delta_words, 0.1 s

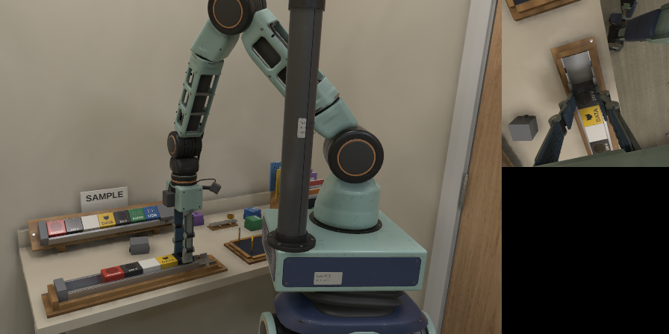R -157 466 981, -1 100 -1, 54 0 -84, 41. Base. Camera 1349, 1 23 97, 100 -4 0

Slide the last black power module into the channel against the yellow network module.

R right 0 open 21 B500500500
